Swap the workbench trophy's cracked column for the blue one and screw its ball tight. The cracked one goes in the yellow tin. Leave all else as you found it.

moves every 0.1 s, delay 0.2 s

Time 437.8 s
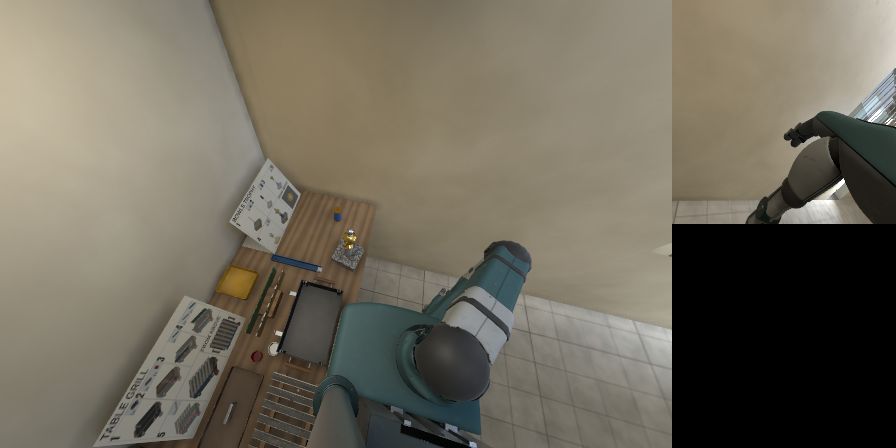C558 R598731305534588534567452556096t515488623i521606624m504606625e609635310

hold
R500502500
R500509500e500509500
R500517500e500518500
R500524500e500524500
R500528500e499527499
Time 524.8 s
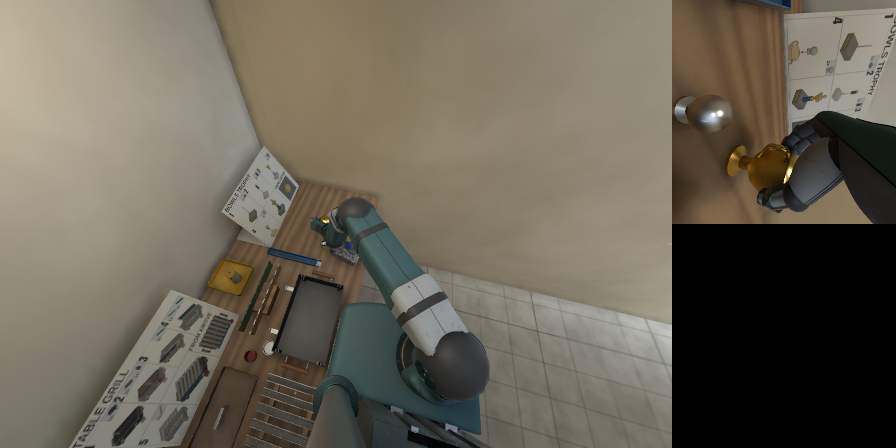C558 R483735402525567570406501533047t515512625i521573625m504575625e511614331

R510441490
R514438486500501500500
R517437484500502500500
R519437484
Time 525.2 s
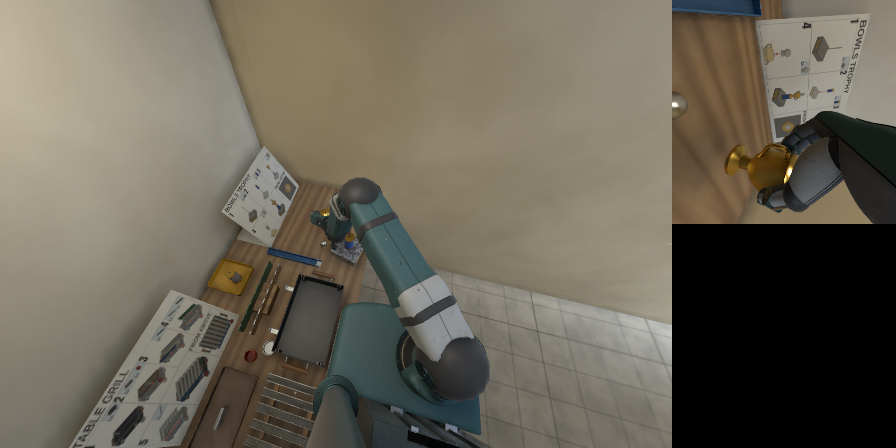C558 R486714398525567570406500534047t515512625i521574625m504575625e513592329

R520437482500502500500
R522439480500502500500
R526443476500503500500
R530448472500503500500
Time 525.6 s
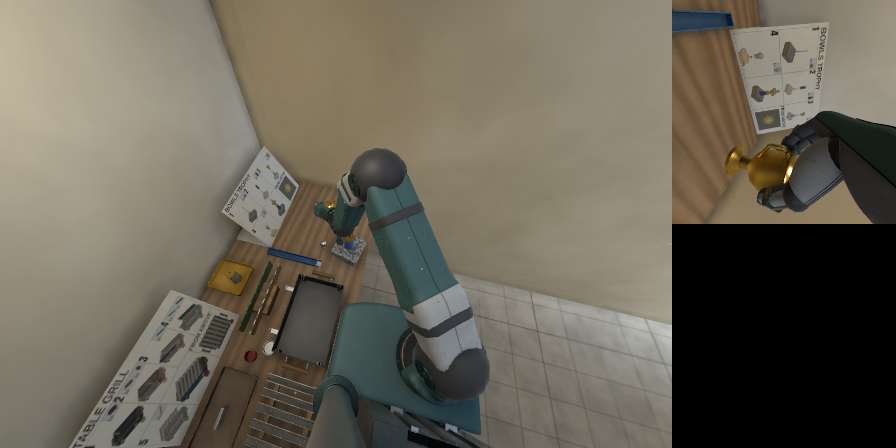C558 R494688390527567569407500536047t515512625i521574625m504575625e519567320

R535461467500504499500
R537475464500504499500
R532490469500504500500
R524501478500503500500
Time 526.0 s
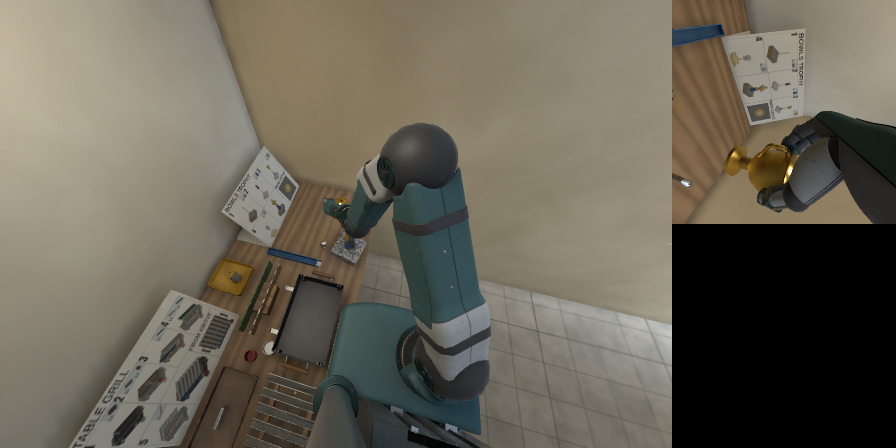C558 R506672377530567568409500541047t515512625i521574625m504575625e527549308

R514505489
R507503496499501499500
R503500500
hold
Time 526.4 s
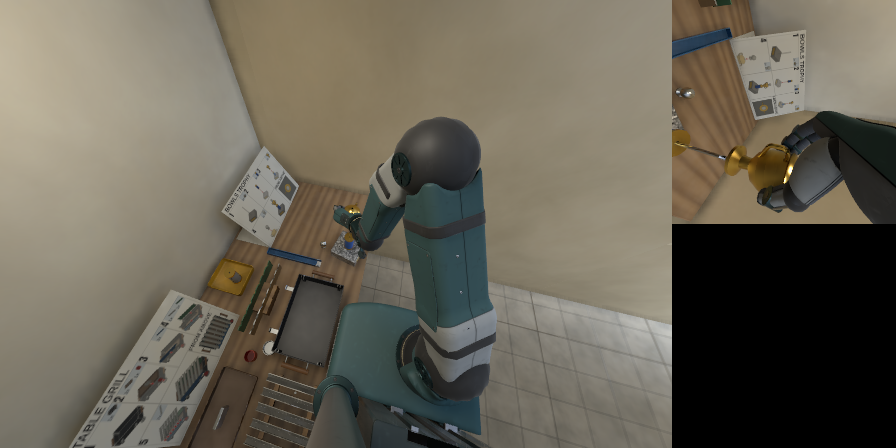C558 R513672371532567567410500543047t515512625i521574625m504575625e530548307

hold
hold
R500504500501500500500
R500509499502499499500
R500510499
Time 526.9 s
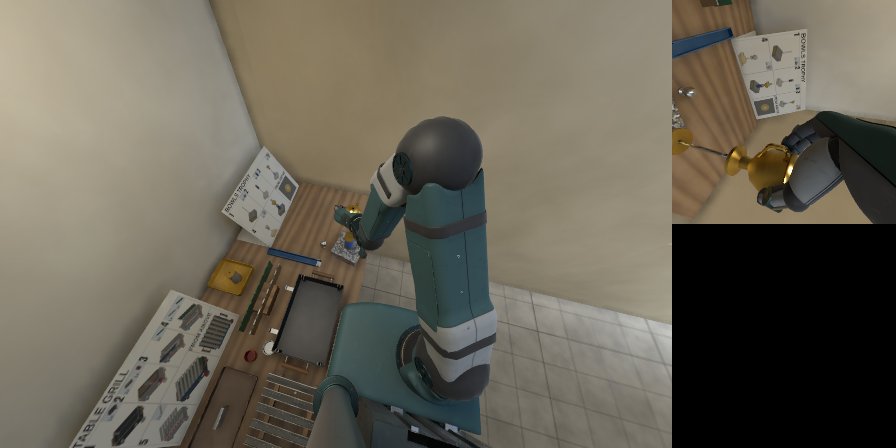C558 R513672371532567567410500543047t515512625i521574625m504575625e530549307

R500506500
R500505500
R500504500
R500503500
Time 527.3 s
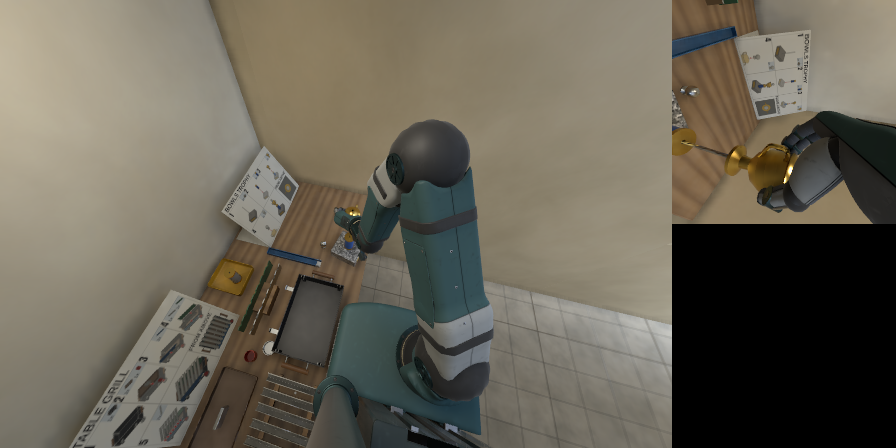C558 R513676371532566568410501543047t515512625i521574625m504575625e528552310

hold
hold
hold
R501508499
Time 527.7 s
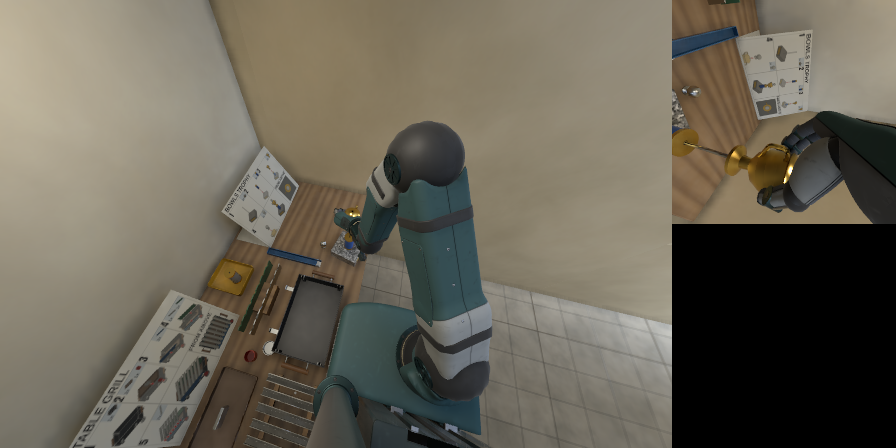C558 R513677371532566568410500543047t515512625i521574625m504575625e528552311

R500517500
R500529500
R500536500
R500540499
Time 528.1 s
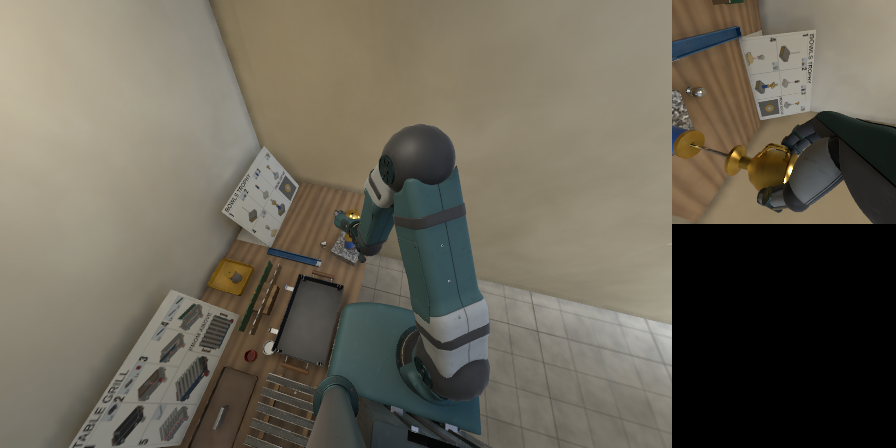C558 R513683371532566568410500543047t516512625i521574625m504575625e526558316

R500537500m501488496
R500529499
R500519499
R500512499
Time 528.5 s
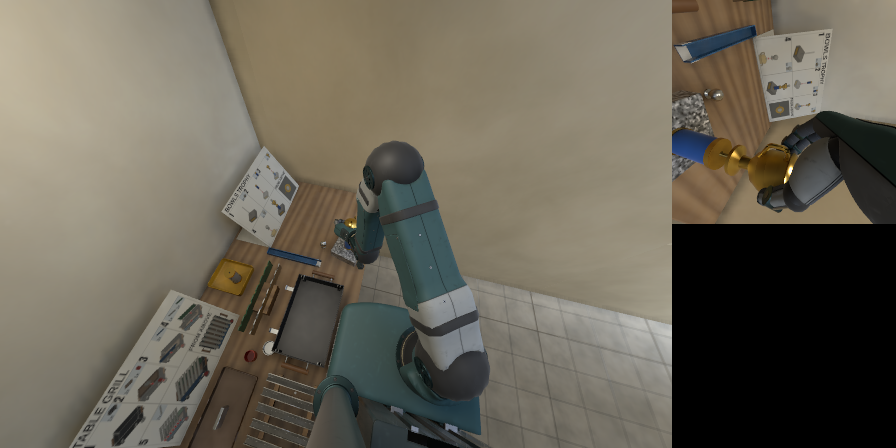C558 R513698371532566568410500543047t516512625i521574625m505575625e523572325

R500508500
R500504500
hold
hold
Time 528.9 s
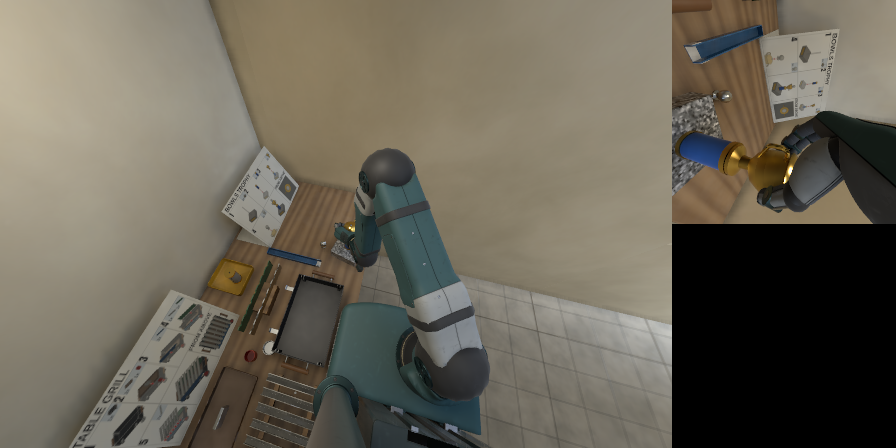C558 R513702371532566568410500543047t516512625i521573625m505575625e522576327

Rt500518498i499488498m500494499
Rt499500500i500499500m500499500
Rt500498500i500502500m500502500
Rt500496500i500504500m500504500
Rt500492500i500513500m500511500
Rt500488499i500518499m500515500
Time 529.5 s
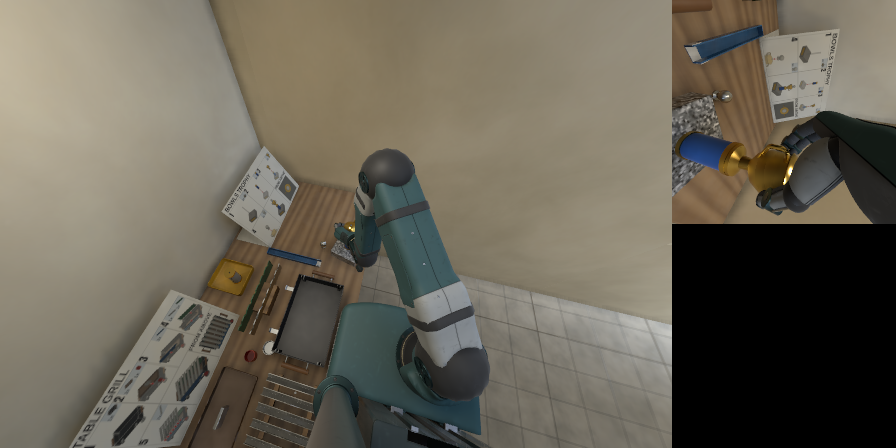C558 R513702371532566568410500543053t515509625i521576626m505577625e522576327

R500500500t500494500i500513500m500511500
Rt500499500i500505500
Rt500503500
hold
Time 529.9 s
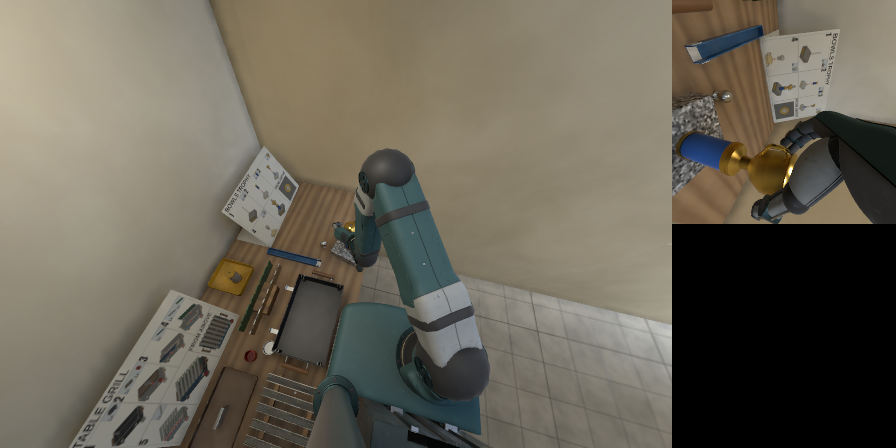C558 R513702371532566568410501543075t515501624i521591626m505590625e522576327

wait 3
R497494493500499500500t500506500i500497500m500495500
R494486486500498500500
R488473479498497502500i500497500
R483463477494499504500t500503500i500497500m500497500
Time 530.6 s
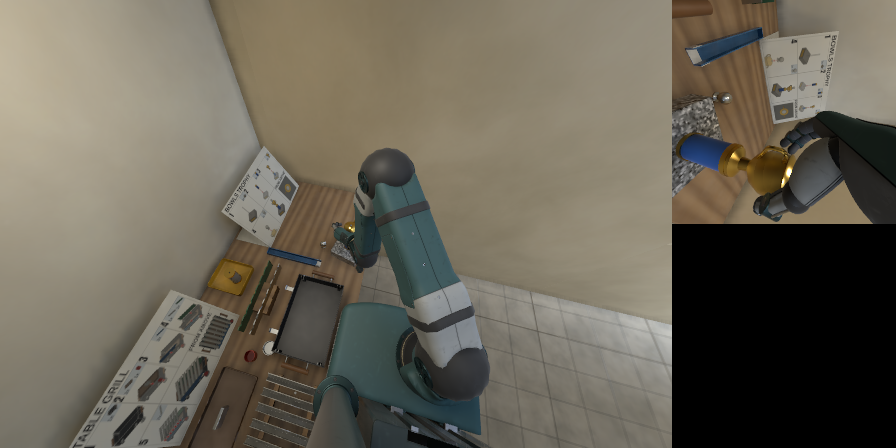C558 R512700368531566568409500541066t515506624i521589626m505587625e522574325

R480455487485505508500i500497500
R479455501477512512500i500501500m500499500
R480472512473518513500t500507500i500497500m500497500
R480494518472522513500t500501500i500498500m499500500
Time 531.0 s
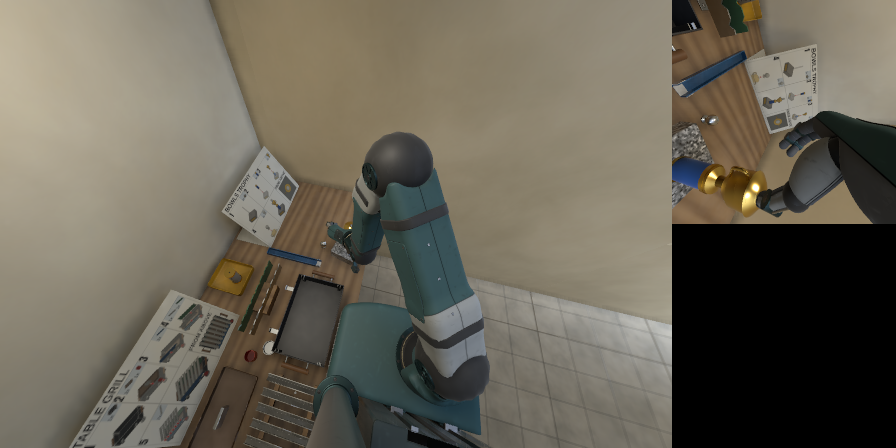C558 R504684363527580553411499547061t515509624i521586626m505584625e523553310

R481516522472525511500t500499500
R482530523473526509500m500501500
R485540521475527507500
R486545521477528506500
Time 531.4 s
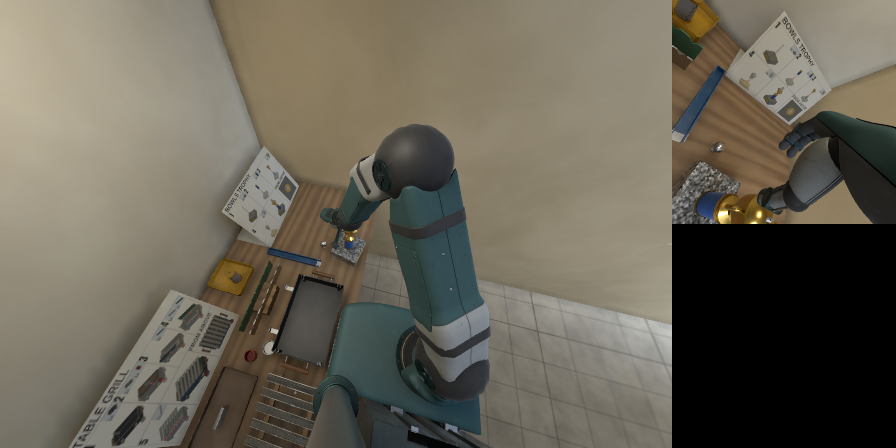C558 R496689369523597509431509572059t515510624i521584626m504584625e523555311

R487549521478528504500
R487551522479528503500
R487552522480529501500
R488551521482529499500
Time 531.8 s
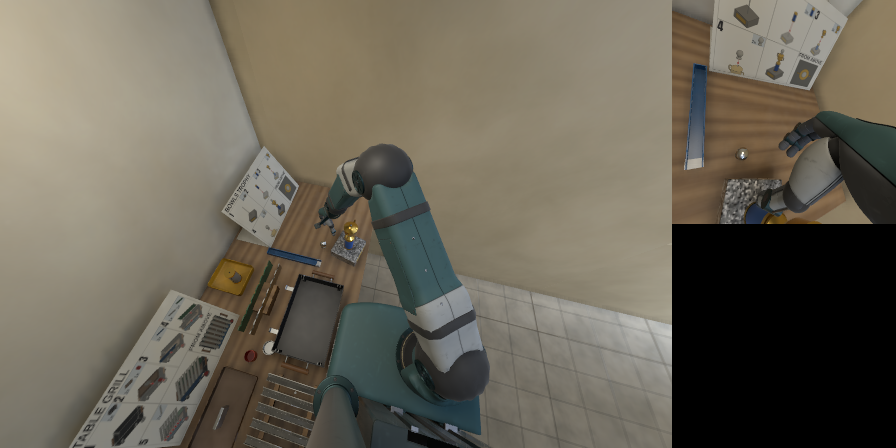C558 R490708377513594470463533587060t515509624i521584626m504584625e518575325

R489549520484528498500
R490544518486525497500
R493533514490519497500
R495521509494513498500
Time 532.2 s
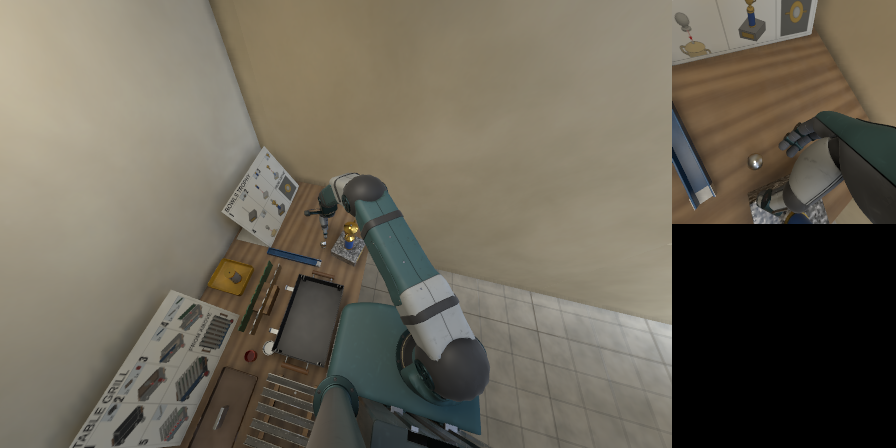C558 R485728384498583445498555583060t515509624i521584626m504584625e515605332

R497510505497507499500
hold
hold
hold
